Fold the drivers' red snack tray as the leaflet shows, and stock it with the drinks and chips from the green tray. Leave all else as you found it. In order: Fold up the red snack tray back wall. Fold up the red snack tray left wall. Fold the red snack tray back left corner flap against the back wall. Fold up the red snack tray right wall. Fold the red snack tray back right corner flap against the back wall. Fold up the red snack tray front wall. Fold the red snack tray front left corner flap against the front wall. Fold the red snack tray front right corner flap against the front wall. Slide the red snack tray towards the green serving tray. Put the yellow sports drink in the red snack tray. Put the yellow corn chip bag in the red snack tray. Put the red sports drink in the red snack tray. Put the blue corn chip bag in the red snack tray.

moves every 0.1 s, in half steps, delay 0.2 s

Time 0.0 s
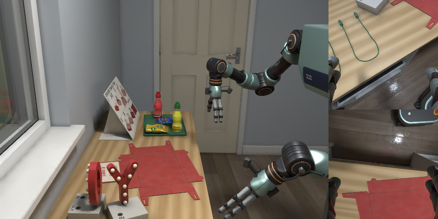C519 R559626612500600500516500401126t500425646i512574647m488574647e625597645 L554640454443577527555512582126t500575645i512426647m488426647e665611443

R503498500 L503498500
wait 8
Rt500501500i500499500m500499500 L502500501t500499500i500501500m500501500
R500504493497506500500t500509500i500491500m500491500 L509508504494504498500t500491500i500509500m500509500
R500512483493516500500t500512500i500488500m500488500 L517518510489508495500t500488500i500512500m500512500
R501520471488524499500t500511499i500489499m500489499 L527530517483514490500t500489500i500511500m500511500
R501524461484532498500t500508499i500490499m500490499 L537540521478518487500t500492500i500511500m500511500
R500526458482536497500t500506500i500489500m500489500 L543542523474520484500t500494500i500511500m500511500
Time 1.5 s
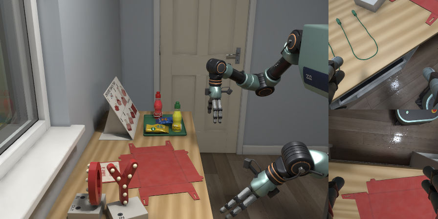C519 R559627610500600498512498401115t500433646i512565647m488565647e626598644 L555642455445579526558514580116t500567646i512434647m488434647e666612445

R501526457483536496500t500506500i500488500m500488500 L545540522473520483500t500494500i500511500m500511500
R500524458483534496500t500506500i500488500m500488500 L547536524477520481500t500494500i500511500m500511500
R501524457483534496500t500507500i500488500m500488500 L550534523478520479500t500493500i500511496m500511496
R501522457485534494500t500508500i500488500m500488500 L553530523479520478500t500492499i500511491m500511491
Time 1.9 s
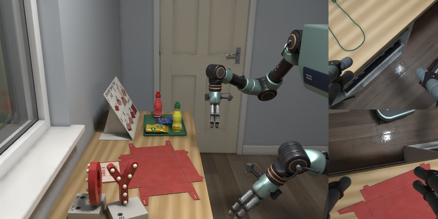C519 R558633602500599486488486402092t500443646i512552647m488552647e627602638 L564651459456588518570520569093t500558646i512448647m488448647e667616456

R501522457483536493500t500509500i500488500m500488500 L557526523480520476500t500492499i500513485m500513485
R500520456483536493500t500509500i500489500m500489500 L559520524483520476500t500491497i500511488m500511488
R501520457484534491500t500509500i500495500m500495500 L560516526484520474500t500491493i500504493m500504493
R502518455485534490500t500509500i500496500m500496500 L564512528485520472500t500491489i500502497m500502497
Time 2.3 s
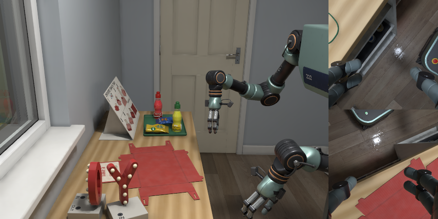C519 R558638592500596474460476412065t500453646i512536647m488536647e630607631 L576658465474596508583517553064t500547645i512466635m488466635e668618472

R502516455484534488500t500512500 L562508527488518472500t500489488i500498500m500498500
R502516455484534488500t500506499i500494499m500494499 L553504523493516475500t500490497i500504499m500504499
R504516456484534488500t500502500i500499500m500499500 L542502517495512479500t500503502i500501500m500501500
R504514456485534487500t500505499i500497499m500497499 L524500507t500501499
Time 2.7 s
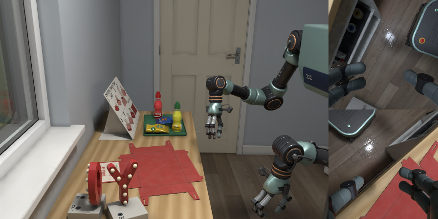C519 R558642582499593463438471427048t500465646i512531647m488531647e632611625 L589661470493600502591505540048t500534633i512469631m488469631e669618485

R502514455485532487500t500514497i500492498m500492498 L510498503t500499495
R504514453484532484500t500502500i500499500m500499500 Lt500496497i500503499m500503499
R504512456484532484500i500504501m500504501 Lt500491497i500508497m500508497
R504510456484532484500 Lt500500499i500501500m500501500
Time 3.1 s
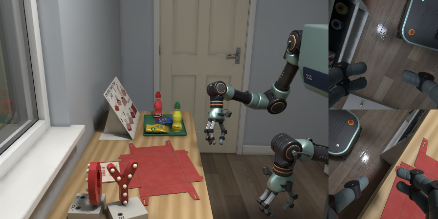C519 R558645574498589455422470445038t500472644i512526645m488526645e634613620 L593661472500600500593500536046t500533632i512470631m488470631e669617488

R504510456484532484500 Lt500501498i500497501m500497501
R504510456486532482500 Lt500503499
R505508459486530482500
R505508459486530482500
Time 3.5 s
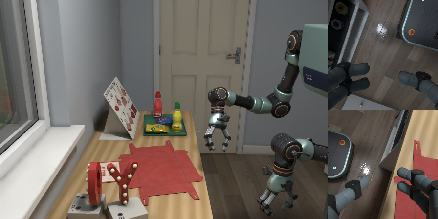C519 R558648565497584446409476467043t500469645i512529646m488529646e636615614 L593661472500600500593500537040t500530630i512473630m488473630e669617488

R506508457487530481500
R504506456485530480500
R503504458485528480500
R505504459485528480500
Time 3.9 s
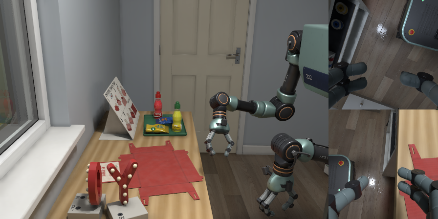C519 R559650555495578437401488493044t500469645i512530646m488530646e639617606 L593661472500600500593500537043t500531629i512471630m488471630e669617488

R506504457485528480500
R506504457486528478500
R506504457485528477500
R505502459485528477500
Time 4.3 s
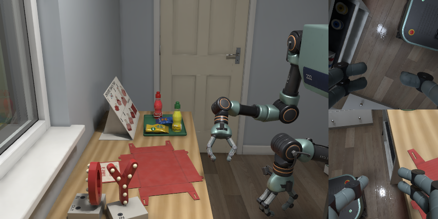C519 R559651546493571430401504514044t500469645i512530646m488530646e642618599 L593661472500600500593500537043t500531629i512471630m488471630e669617488

R505502459485526477500
R505500459486526475500
R505498462486524475500
R505498469488522482500
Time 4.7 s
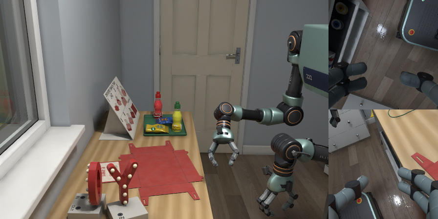C519 R560652538491566425407521530044t500469645i512530646m488530646e644618595 L593661472500600500593500537043t500531629i512471630m488471630e669617488

R503500478490516486500
R502498487
hold
R502498501500500500500
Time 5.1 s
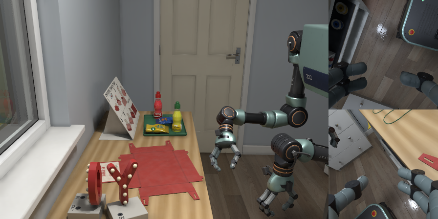C519 R560652531488561421416536541044t500469645i512530646m488530646e646618590 L593661472500600500593500537043t500531629i512471630m488471630e669617488

hold
hold
hold
R503498500
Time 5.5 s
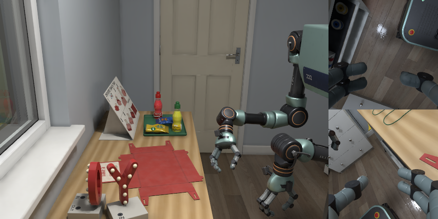C519 R560652531488560421417538541044t500469645i512530646m488530646e646618589 L593661472500600500593500537043t500531629i512471630m488471630e669617488

R504496501 L503498500
hold
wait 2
B502498499
B509492496
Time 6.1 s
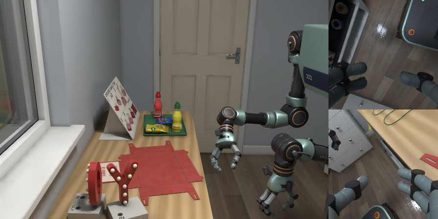C519 R561652531488560421417538541044t500469645i512530646m488530646e646618589 L593661471500600500593500537043t500531629i512471630m488471630e669617488

B519484491
B529475486
B537467481
B544460478
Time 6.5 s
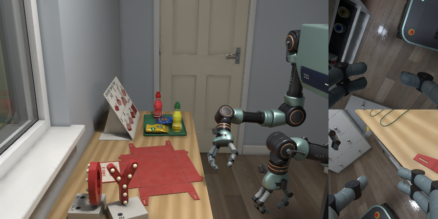C519 R554651537486560422418537543044t500469645i512530646m488530646e640618595 L585660477500600501594500535043t500531629i512471630m488471630e661617492

B547457476
B549455476
R503498500 B548456476
B546458477
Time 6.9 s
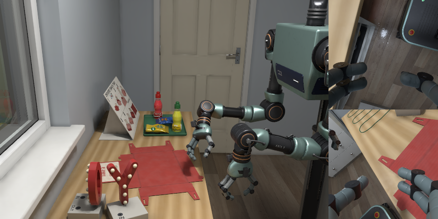C519 R532652560481560422421538548044t500469645i512530646m488530646e622618611 L559661498500600500596500528043t500531629i512471630m488471630e636617508

B542462478
B536468482
B528475486
B518484491
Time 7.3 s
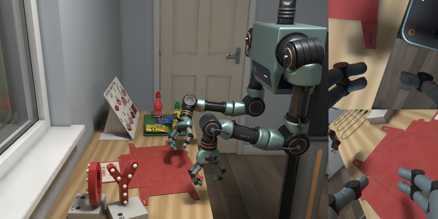C519 R515652580477560423424538553044t500469645i512530646m488530646e610618624 L538661517500600500597500523043t500531629i512471630m488471630e619617520

B509492495
hold
hold
hold
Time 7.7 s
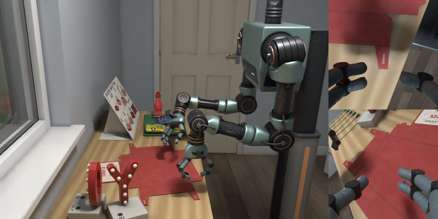C519 R508652589475560424425538554044t500469645i512530646m488530646e603618632 L531661525500600500598500520043t500531629i512471630m488471630e609617528

hold
hold
hold
hold
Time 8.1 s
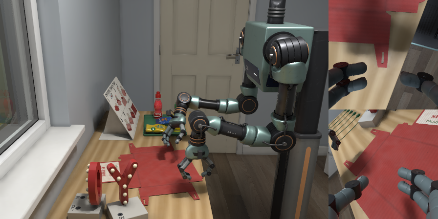C519 R509652588475560424425538554044t500469645i512530646m488530646e603618632 L531661524500600500598500520043t500531629i512471630m488471630e609617527

hold
R503496500 L503496500
R500490500e498490499 L500490500e498490499
R500484500e497484500 L500484500e498484499
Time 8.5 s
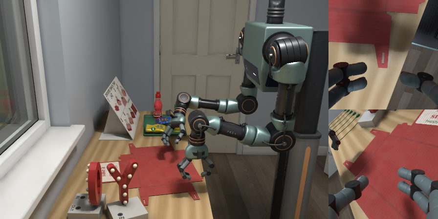C519 R509652588475560424425538554044t500469645i512530646m488530646e603618632 L531661524500600500598500520043t500531629i512471630m488471630e609617528

R500486500e500486500 L500486500e500486500
L503494500
hold
R503498500
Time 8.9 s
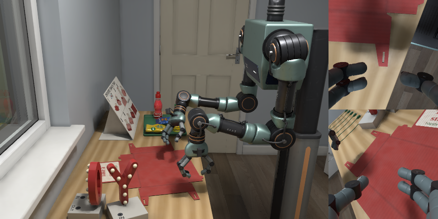C519 R509650588475560424425538554044t500469645i512530646m488530646e603616632 L531658524500600500598500520043t500531629i512471630m488471630e609615527

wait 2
L502508501
L499522502
L498542503
L496560502
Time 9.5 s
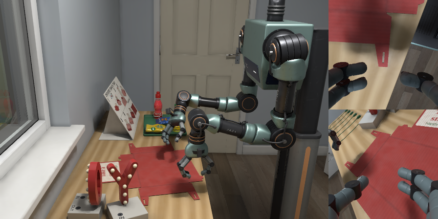C519 R509650588475560424425538554044t500469645i512530646m488530646e603616632 L531660524500600500598500520043t500531629i512471630m488471630e609615527

L496570502
L496566502
L498556503
L500544503
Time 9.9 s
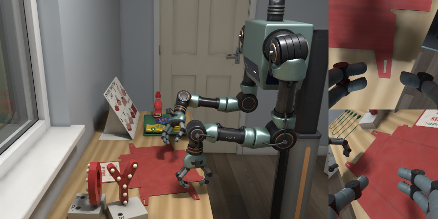C519 R509650588475560424425538554044t500469645i512530646m488530646e603616632 L529674525501600500598499520043t500531629i512471630m488471630e609615526

L502528501499502502500
L501520498
L503512500
hold
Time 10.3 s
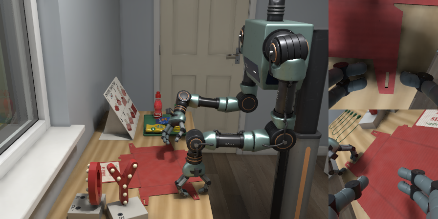C519 R509650588475560424425538554044t500469645i512530646m488530646e603616632 L529681525500600500598500520043t500531629i512471630m488471630e608615526

Li500499501m500499501
R500498500 Lt500498501i500500501m500500501
Lt500494501i500504501m500504501
hold
Li500505500m500505500
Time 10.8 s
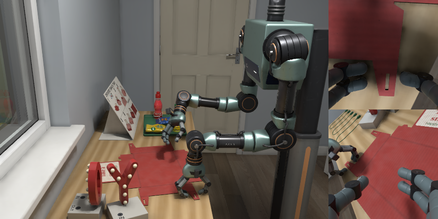C519 R509650588475560424425538554044t500469645i512530646m488530646e603616632 L529681525500600500598500520041t500529629i512472630m488472630e608615526

Lt500498500i500505500m500505500
Lt500498500i500505500m500505500
Lt500498500i500505500m500505500
Lt500500501i500504501m500504501
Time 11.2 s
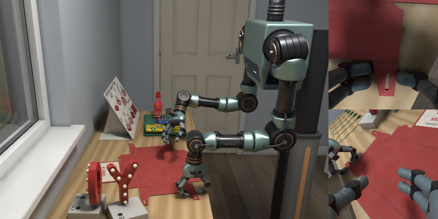C519 R509650588475560424425538554044t500469645i512530646m488530646e603616632 L529681525500600500598500520032t500525629i512477630m488477630e608615526

Lt500503501i500504501m500504501
Li500499501m500504501
Lt500502500m500505500
Li500498500m500505500
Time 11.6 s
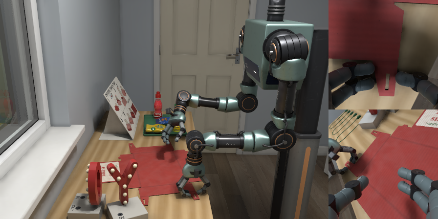C519 R509650588475560424425538554044t500469645i512530646m488530646e603616632 L529681525500600500598500520027t500525629i512481630m488482631e608615525

Lm500505500
Lm500505501
Lt500494499i500502499m500502499
L504500501m500501499
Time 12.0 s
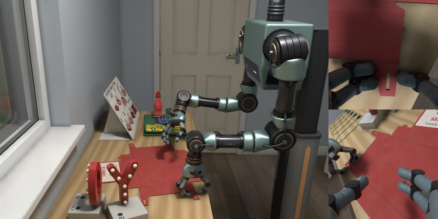C519 R509650588475560424425538554044t500469645i512530646m488530646e603616632 L529681525500600500598501520026t500527629i512480630m488487631e608615525

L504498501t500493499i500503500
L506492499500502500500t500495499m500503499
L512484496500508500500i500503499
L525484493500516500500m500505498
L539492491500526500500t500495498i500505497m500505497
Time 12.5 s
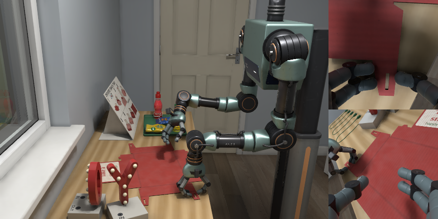C519 R509650588475560424425538554044t500469645i512530646m488530646e603616632 L530680525500600500598500519024t500524629i512480631m488485631e610615526

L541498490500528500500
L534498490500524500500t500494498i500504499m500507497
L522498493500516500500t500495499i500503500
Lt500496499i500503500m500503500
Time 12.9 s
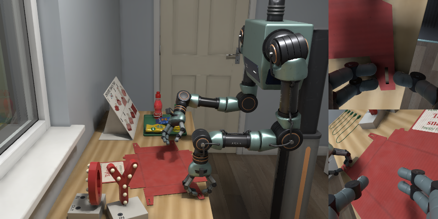C519 R509649588475560424425538554044t500469645i512530646m488530646e603616632 L536679523500600500600500502016t500520628i512484628m488489629e617615524

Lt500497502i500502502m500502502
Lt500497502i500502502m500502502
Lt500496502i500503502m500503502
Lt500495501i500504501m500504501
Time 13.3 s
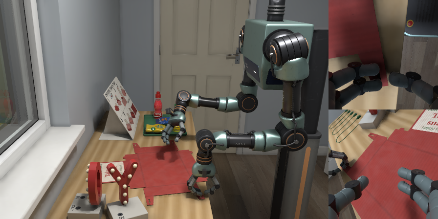C519 R509650588475560424425538554044t500469645i512530646m488530646e603616632 L538679523500600500600500497009t500515628i512487629m488492629e618614524

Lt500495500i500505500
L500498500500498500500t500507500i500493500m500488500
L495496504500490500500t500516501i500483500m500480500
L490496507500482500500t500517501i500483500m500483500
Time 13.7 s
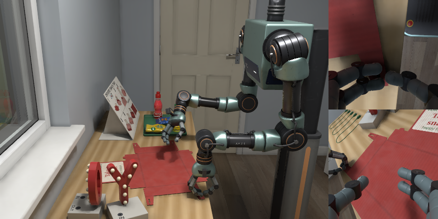C519 R509650588475560424425538554044t500469645i512530646m488530646e603616632 L538679523500600500600500497000t500510630i512491631m488495631e617614524

L485496511500472500500m500487500
L483500510500472500500
L488508506500478500500
L495516504500488500500
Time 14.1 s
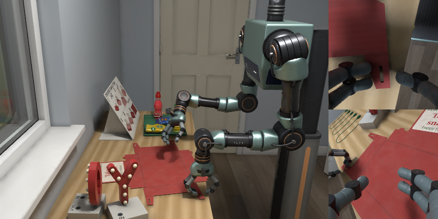C519 R509650588475560424425538554044t500469645i512530646m488530646e603616632 L536679524500600500599500512035t500527631i512474631m488476631e614615526

L499514502t500500499
L500510500
hold
L503504500
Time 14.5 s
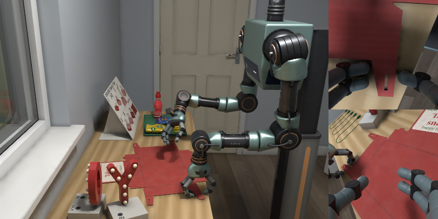C519 R509650588475560424425538554044t500469645i512530646m488530646e603616632 L534681525500600500598500519038t500528630i512474630m488473630e613615526

Li500499501
Li500498501
Lt500495501i500504501m500504501
hold
Lt500495500i500505500m500505500
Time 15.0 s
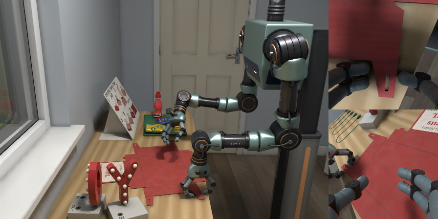C519 R509650588475560424425538554044t500469645i512530646m488530646e603616632 L534681525500600500598500520037t500528629i512474630m488474630e613615526

Li500505500m500505500
Lt500498500i500505500m500505500
Lt500503500i500500501m500505500
Lm500505500
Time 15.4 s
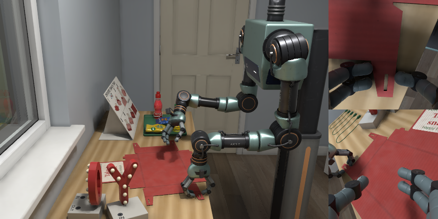C519 R509650588475560424425538554044t500469645i512530646m488530646e603616632 L534681525500600500598500519027t500523629i512479630m488479630e613615526

Lm500505500
Lm500504501
Lt500498501i500500501m500499501
Lt500494499i500502499m500501499
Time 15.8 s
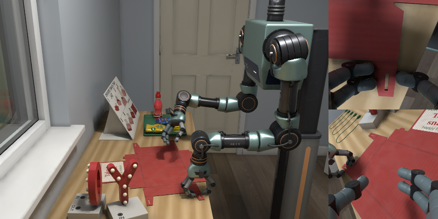C519 R509650588475560424425538554044t500469645i512530646m488530646e603616632 L534681525500600500598500520026t500526629i512480630m488485630e613615526

hold
Li500503499m500503499
hold
L503500500
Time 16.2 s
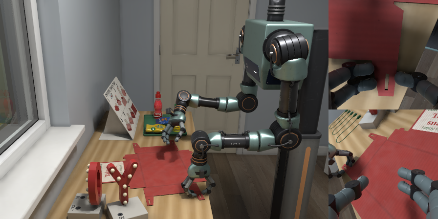C519 R509650588475560424425538554044t500469645i512530646m488530646e603616632 L534681525500600500598500519025t500524629i512480630m488484630e613615526

L503494500
L503490500
hold
Lt500496499m500505498
Lt500495499i500505499m500506498
Lt500494498m500506497
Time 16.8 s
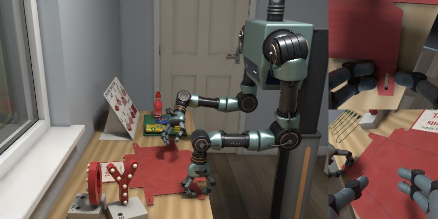C519 R509650588475560424425538554044t500469645i512530646m488530646e603616632 L534680525500600500598500519024t500523629i512480630m488484631e613615526

hold
L501498498502502501500t500493497i500506498m500507497
L504498498502506501500
L507498497500508500500t500491496i500507497m500508496
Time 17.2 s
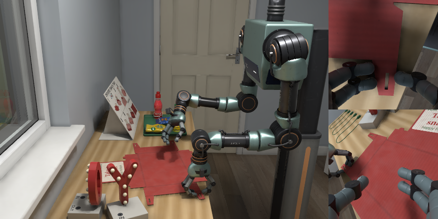C519 R509650588475560424425538554044t500469645i512530646m488530646e603616632 L534680525500600500598500519024t500523630i512480631m488484631e613615526

L508498496499508502500
L508496496499508502500
L508498496500510500500t500490495i500508496m500509495
L507498497500510500500
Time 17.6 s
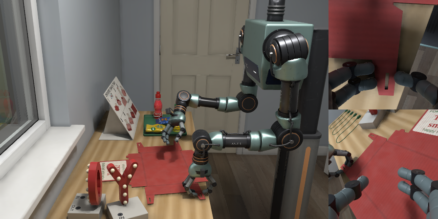C519 R509650588475560424425538554044t500469645i512530646m488530646e603616632 L535680524500600500599500514024t500523630i512480631m488484631e615615525

L507498497500510500500
L507496497500510500500t500488494i500509495m500510494
L508498496500510500500
L507498497500510500500
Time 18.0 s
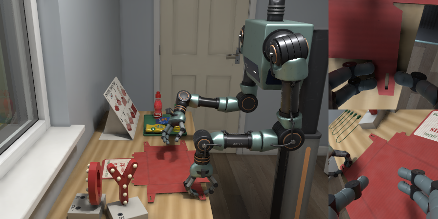C519 R509650588475560424425538554044t500469645i512530646m488530646e603616632 L536680524500600500600500508024t500523630i512480631m488484631e615615525

L507498497500510500500t500487494i500511495m500512494
L507498497500510500500
L507498497500510500500t500486493i500511494m500512493
L507498497
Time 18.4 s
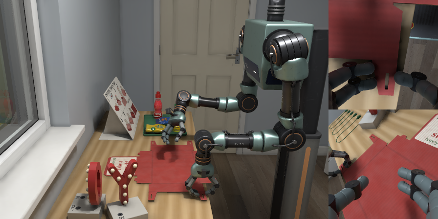C519 R509650588475560424425538554044t500469645i512530646m488530646e603616632 L538680523501600500600499501024t500523630i512480631m488484631e617615524

L504498498500504503500t500485492i500512494m500513493
hold
L503498500500502500500t500484491i500513493m500514492
hold
